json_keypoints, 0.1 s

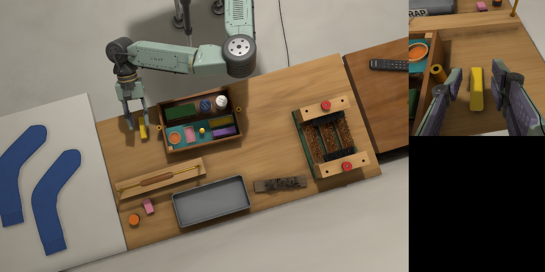R 589 -468 880, 79 -16 -59, -20 -98 0, 41. Base. Camera 817 -311 1923, -10 4 -99, 34 94 0
{"arm": {"points": [493.8, -448.7, 950.7, 595.1, -438.6, 880.4, 583.0, -497.9, 880.5]}, "base": [0.0, 0.0, 0.000]}

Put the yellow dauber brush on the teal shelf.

{"arm": {"points": [501.9, -450.2, 918.1, 602.8, -442.6, 847.8, 591.5, -497.4, 847.9]}, "base": [0.0, -0.1, 0.000]}
